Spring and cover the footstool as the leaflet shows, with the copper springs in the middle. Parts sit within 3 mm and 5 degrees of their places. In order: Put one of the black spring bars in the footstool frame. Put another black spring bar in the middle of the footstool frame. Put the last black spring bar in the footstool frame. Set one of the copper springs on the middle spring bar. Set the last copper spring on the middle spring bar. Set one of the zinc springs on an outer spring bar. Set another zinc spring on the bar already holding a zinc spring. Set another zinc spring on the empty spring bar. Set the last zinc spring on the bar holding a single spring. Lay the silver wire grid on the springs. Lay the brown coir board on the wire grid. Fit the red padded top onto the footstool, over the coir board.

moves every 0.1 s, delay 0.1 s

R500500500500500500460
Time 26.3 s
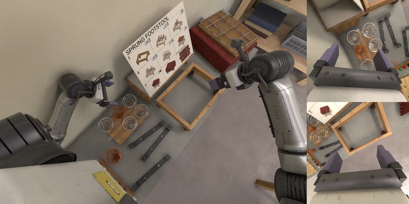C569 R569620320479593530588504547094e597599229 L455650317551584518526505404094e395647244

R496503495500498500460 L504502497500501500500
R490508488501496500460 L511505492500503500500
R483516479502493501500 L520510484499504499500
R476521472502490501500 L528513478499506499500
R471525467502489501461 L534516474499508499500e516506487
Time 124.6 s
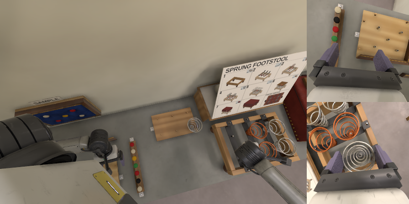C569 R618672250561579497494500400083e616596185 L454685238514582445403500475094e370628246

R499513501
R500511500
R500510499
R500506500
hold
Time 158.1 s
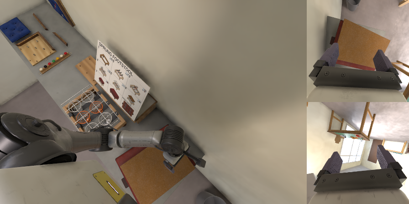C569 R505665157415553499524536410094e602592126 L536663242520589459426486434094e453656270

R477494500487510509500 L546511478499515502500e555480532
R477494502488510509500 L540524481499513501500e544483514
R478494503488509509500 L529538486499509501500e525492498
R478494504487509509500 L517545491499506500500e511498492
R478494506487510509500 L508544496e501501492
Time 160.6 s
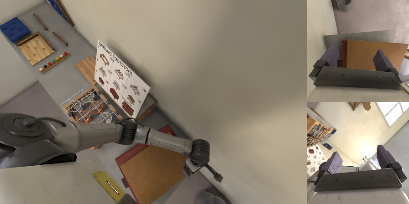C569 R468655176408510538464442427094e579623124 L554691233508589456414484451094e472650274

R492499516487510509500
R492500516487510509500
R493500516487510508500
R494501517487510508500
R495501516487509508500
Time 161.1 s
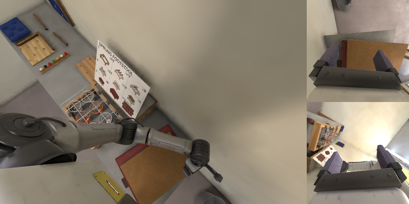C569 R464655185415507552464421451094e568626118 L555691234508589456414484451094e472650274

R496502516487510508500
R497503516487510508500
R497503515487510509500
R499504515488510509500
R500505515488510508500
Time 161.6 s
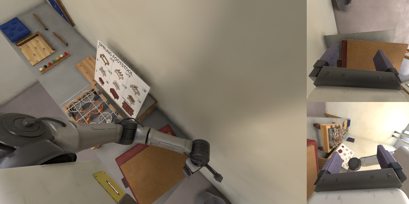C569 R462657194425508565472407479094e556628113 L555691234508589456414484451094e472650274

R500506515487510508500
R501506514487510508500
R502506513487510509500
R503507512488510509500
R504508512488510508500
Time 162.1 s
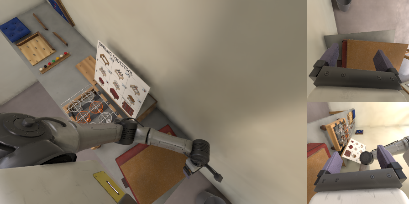C569 R463660201436514576486401506094e545628109 L555691234508589456414484451094e472650274

R504509512487510508500
R505509511487510509500
R506509510488510509500
R506510509488510508500
R506511507487511508500
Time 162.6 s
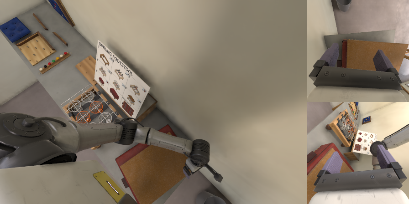C569 R466665207448524582505405531094e534626106 L555691234508589456414484451094e472650274

R507511507488511508500
R508511506488510508500
R509512505488510509500
R509512504488511509500
R510513502488511508500
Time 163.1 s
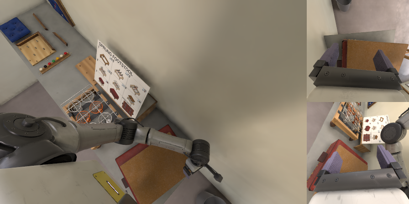C569 R470672210460536584528417548094e522624103 L555691234508589456414484451094e472650274

R511513501488511508500
R511513501488511508500
R511513499488511508500
R512514498488511508500
R513514496488511508500
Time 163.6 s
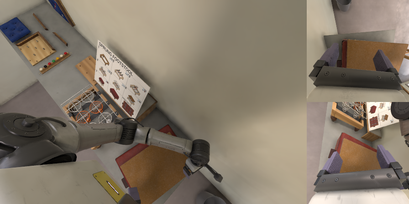C569 R477679210471549582550435557094e512620102 L554691233508589456414484451094e472650274

R513513495488511508500e485493499
R514513494488511508500e486493499
R515513493488512508500e485493500
R516513491488512507500
R517513489488511507500
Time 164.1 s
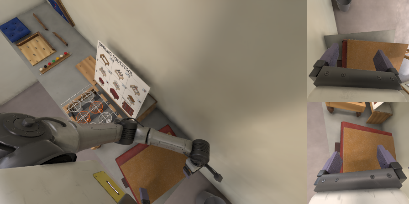C569 R484687206479564574571458556094e504616102 L555691234508589456414484451094e472650274

R519512488488511507500
R520511487488511507500
R519510486488511506500
R519508487490510505500
R515505489492507503500
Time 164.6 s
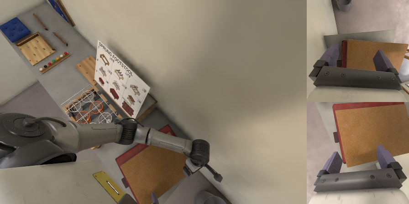C569 R495692199484576563585479547094e499613101 L554691233508589456414484451094e472650274

R512503492494505502500
R507502496
hold
R500500500500500500500
hold
hold
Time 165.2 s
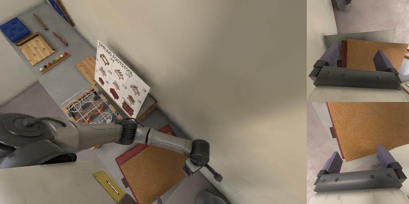C569 R498693197486579559588483544094e498612101 L555691234508589456414484451094e472650274

hold
hold
R499501500
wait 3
B500505500
B501517500
B503532500
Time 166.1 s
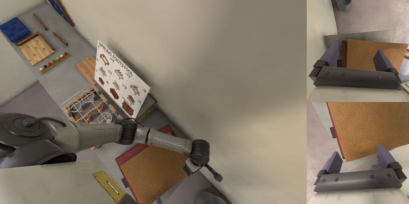C570 R498693197486579559588483544094e497612102 L555691233508589456414484451094e470650276

B504544500
B503548500
R499500500 B503543500
B503530500
hold
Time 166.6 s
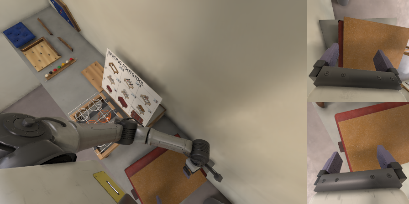C569 R497693197485579559588483544094e497612102 L554691234508589456414484451094e471650275

hold
hold
hold
hold
hold
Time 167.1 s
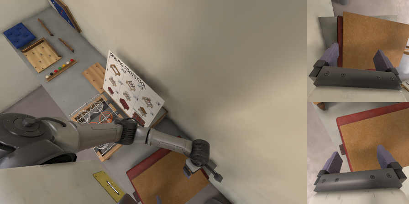C569 R498693197486579559588483544094e498612101 L554691234508589456414484451094e472650274

hold
R500503500497500498500 L500506501503500502500
R500506500494500496500 L500512501507500504500
R500509500491499495500 L499519502511500507500
R500511500488499493500 L499523502513499508500
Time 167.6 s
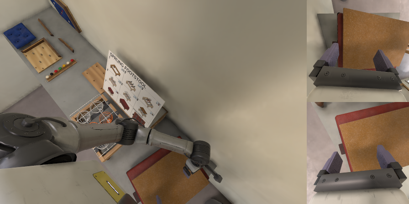C569 R498695197489583555587482546094e491613105 L555694234504592462415484450094e475649273

R500513500486500492500 L499524502514499508500e518493495
R499513500485500492500 L498524503513500508500e520491499
R501513500485499492500 L499524502509500505500e518491501
R501513500485499492500 L500525501506500503500e513493500
R500513499487500492500 L498523500e508496497
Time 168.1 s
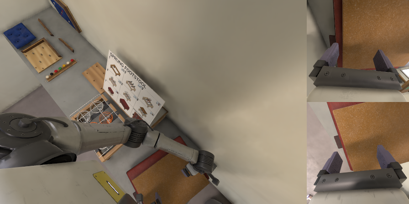C569 R498702197501595531584482552094e473615119 L554708235492598483418484446094e484645272

R501514500490500493500 L497518498
R501518500493500496500 L495510496
R501521501496500498500 L494503495
R502519501e505512507 L495500497
R503514502e507511504
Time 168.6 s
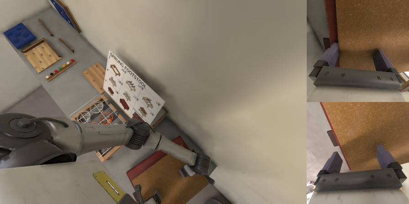C569 R498712197510598517582483554094e468619128 L552714234491598484418484446094e483646271

R505508502e505508503
R506503504e504506503
R505500504e503504501
hold
hold
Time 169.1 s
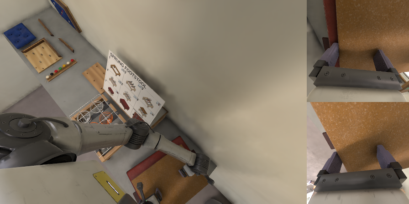C569 R500715198509598516582484555094e470622129 L552714234492598484418485445094e483646271

R503500502
R503498502 L498499499
R503489502 L498490499
R503478502 L497479499
R501471502501498499500 L494472502499498501500
R500467502501495499500e497486488 L489469506499495501500
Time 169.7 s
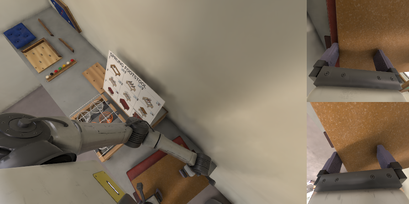C569 R500709198509598516582484555094e468618127 L552708234492598485418485445094e482646275

R498470501501493499500e502488486 L483471510499493501500
R497474501501491499500 L479476513499491501500
R496479502501489499500 L475481515499489501500
R495483502501488499500 L473484517499488501500e468508514
R496486502501488500500e519503484 L472488517499488501500e468505516
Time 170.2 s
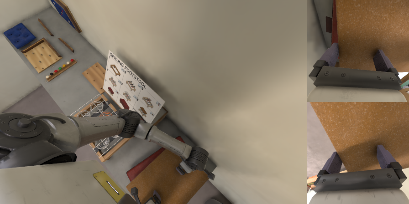C569 R497695197506598517572484568094e469613120 L542695242495598483428485432094e469648284

R496488503502487500500e528509481 L471490516499488501500e472499523
R497490504502487499500e532512483 L471491516499487501500e471498523
R496491504501487499500e532514486 L470492516499487501500e467501516
R497491504501487500500e533516489 L469493515499488501500
R498491505501487500500e532515492 L470492514499488501500
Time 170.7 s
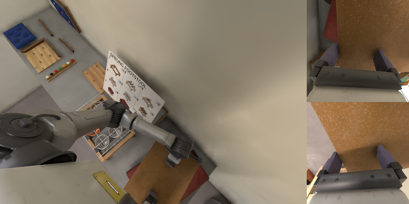C569 R494690198502598518553484583094e485619112 L528689252499598482447485417094e452648294

R498491506501487500500e525512496 L469492514499487501500
R497490507501487500500e517510499 L468492513499487501500
R497491507502488500500e512509501 L468492512499487501500
R498491508502488499500e510509502 L469492511499488500500
R498490509501487499500 L469492511499488500500
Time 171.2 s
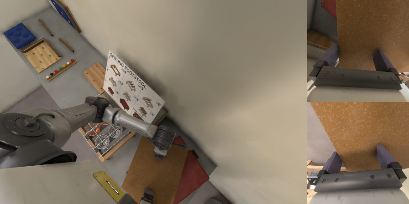C569 R492686200497598518532484593094e495624111 L512685260503598483468485406094e432647298

R498490510501487500500 L468492510499487501500
R497491510502487500500 L468492509499487501500
R498491510502487500500 L469492508499488500500
R498491512501487500500 L468492508499488500500
R497490513501488500500 L469492508498487501500
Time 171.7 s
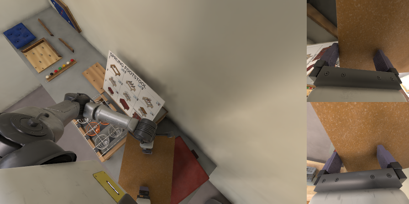C570 R491681203493598517508484598094e499630115 L495681267508599485491485401094e413641300

R497490513502488500500 L469492507498487501500
R497491513502487500500 L469492505499488500500
R497491514501487500500e508516515 L469491505499488500500
R497490515501487500500e506515517 L469491505499487500500
R497491515502489500500e497510515 L473493504499489500500
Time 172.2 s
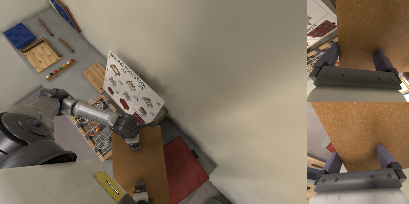C569 R489677209489598514485484598094e502637122 L479676271511598487515485402094e393631301

R497493513502490501500e495507513 L477494502498491500500
R498495510501493501500e498507511 L483495500498493500500
R498496508501496500500 L490496499499495500500
R498497505501498500500 L496498497
hold
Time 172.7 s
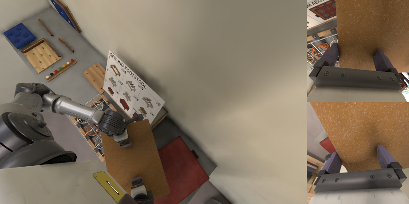C569 R489674213487598513471484594094e501640127 L469674274513599489529485405094e385624302

hold
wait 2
B500501500
B500503500
B500505500
B501506500
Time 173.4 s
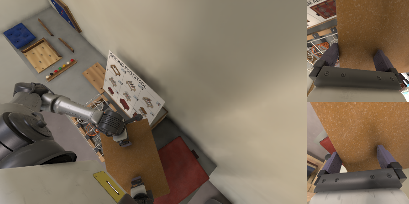C570 R489674213487598512471484594094e500640127 L469674273513599489529485405094e384624302

B501507500
B500508500
R498499502 B500509500
B501510501
B501510501
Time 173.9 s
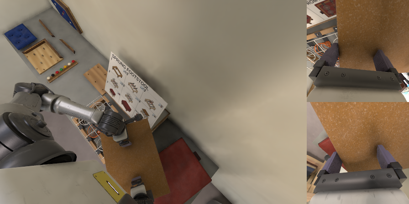C570 R489674213487598512471484594094e500640127 L469674273513599489529485405094e384624302

B501510500
B501510500
B501510500
B501509500
B500508500
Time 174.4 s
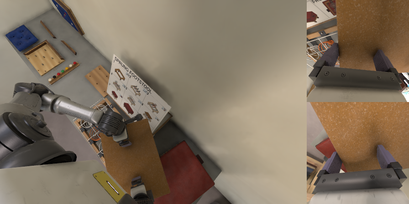C569 R489674213487598512471484594094e500640127 L469674273513599489529485405094e385624302

B500507500
B501506500
B501504500
B500502500
L500500496
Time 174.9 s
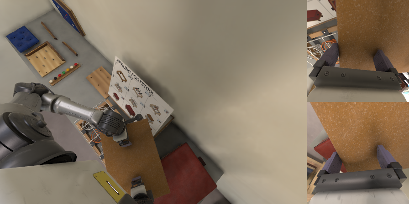C569 R489674213487598512471484594094e501640127 L469674273513599489529485405094e385624302

B500501500
B500503500
B500505500
B501506500
B501507500
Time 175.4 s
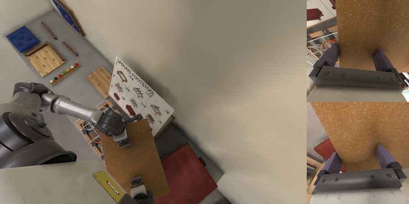C570 R489674213487598512471484594094e501640127 L469674273513599489529485406094e385624302

B501508501
B501510501
B500510500
B500510500
B501510500
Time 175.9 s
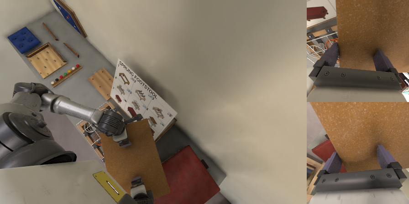C569 R489674213487598513471484594094e500640127 L469674273513599489529485406094e384624302

B501509500
B501508500
B501507500
B500505500
B500503500
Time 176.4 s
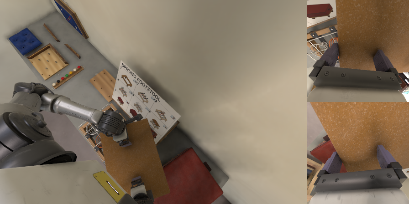C569 R489674213487598513471484594094e500640127 L469674273513599489529485406094e384624302

hold
hold
hold
hold
hold
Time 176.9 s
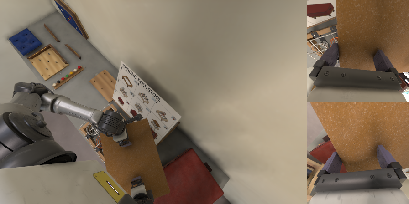C570 R489674213487598512471484594094e501640127 L469674273513599489529485406094e385624302

hold
R497502506502498501500 L494503499498498500500
R494507510502496501500 L487507501498496500500
R491511514501494500500 L480511504499494500500
R490513517501492500500 L476514505499493499500
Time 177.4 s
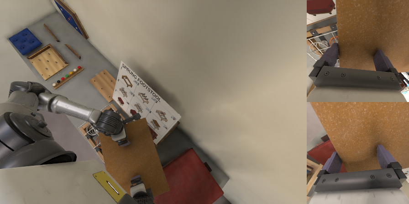C569 R487677215486598512467484593094e501642130 L465676275513598489533485407094e380619302

R489514519502492501500 L474516506499492499500
R489514519502492501500 L474516505499491500500
R489515519501491501500 L474515504499491500500
R488514519501491501500 L475515505499492499500
R487514520501492500500 L474515505499492499500
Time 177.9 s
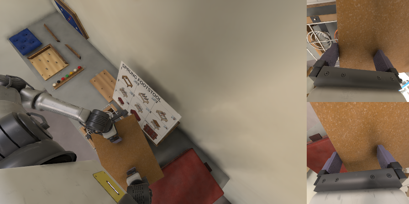C569 R483685224484598510452484587094e502647140 L451685279515598491548485413094e370606302

R487515520501492500500 L474516504499492500500
R488515520502491501500 L475516504499492500500
R488514520502491501500 L477515504499492499500
R488512518501493501500e503507520 L479513503499492499500
R489510515501494501500 L482511502499494500500
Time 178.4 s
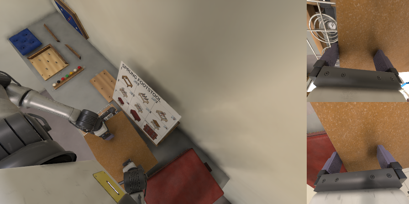C569 R477694233484598507439484578094e503652151 L437693282516598493561485422094e366598302

R492507512501495501500 L488508500499496500500
R494504508501497501500 L493505499499497499500
hold
R497499503 L501500498
hold
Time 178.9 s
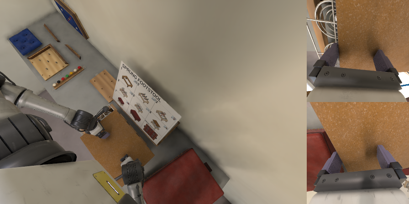C569 R474697237483598506435484574094e503653155 L432696283516598494565485426094e365596302

hold
hold
Re505502502
Re513505504
Re519506506
R496499504e517505509 L500500500
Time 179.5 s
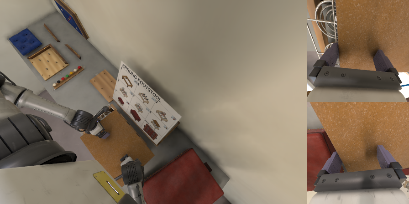C569 R475697237483598506435484574094e508654157 L432696283516598494565485426094e365596302

R490500510e505503513 L495500506
R483500518 L488501514
R476500526 L480502522
R473501530 L477503525
R474502528 L479503524
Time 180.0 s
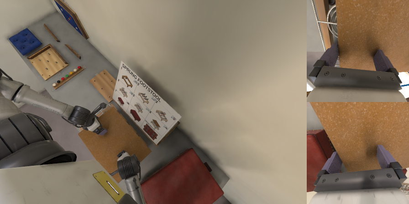C569 R468698245483598506435484574094e504655167 L425698291516598494565485426094e366589307

R478504523 L483505520
R485508516 L490510512
R492511510 L495513505
R496511505 L500512500
R497509502 L502509498
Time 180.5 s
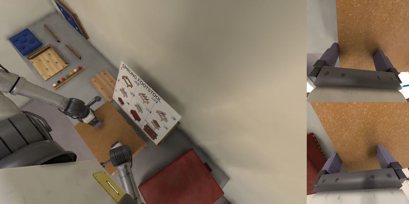C569 R460703253483598506435484574094e500654175 L417702299517598494565484426094e366588308

L502505498
hold
hold
R500501499 L499501500
R502501497 L497501503
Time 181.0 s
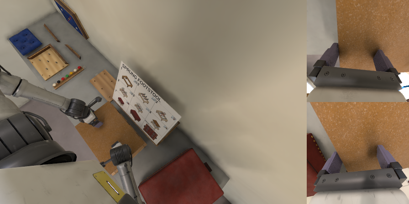C569 R460704253483598506435484574094e500654175 L417704300517598494565484426094e366589307

R503501495 L496500504
R503499496 L497499504
hold
hold
hold
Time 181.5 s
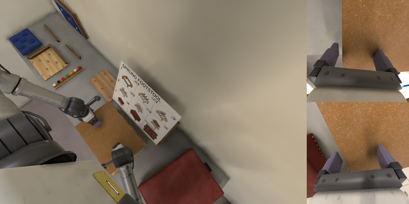C569 R461704252482598507435483574094e501655173 L416704301517598493565484426094e366588308

R500490500e502501500 L500489500
R501479500 L502477500500501500500
R507468500499503501500 L509465500501504499500
R515464498498506501500 L518460499503508498500
R528474497497510502500 L529467497504512497500
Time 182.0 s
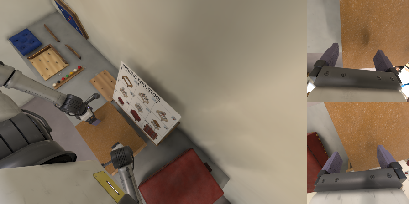C569 R465692251481598507439483577094e501654171 L420690301518598495560485422094e368576314

R539487496495514503500 L537478496505516496500
R545499495494516504500 L540488496505517495500
R546505496495516505500e512503491 L539492497505517495500
R545507496495516505500e513503492 L534494497504514496500
R546507496495517505500e511502493 L527495497503511496500
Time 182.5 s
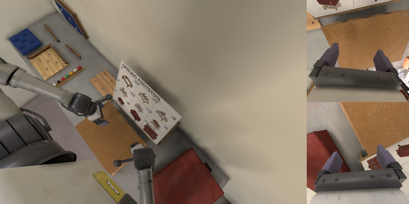C569 R488690249475597504464487592094e505655166 L439683299524597497534489407094e368583312

R545507497496517505500 L519497498502508497500
R545508497497516505500 L512499499501506498500
R545508497497516505500 L506499499
R546507497497516506500
R544507497498516506500
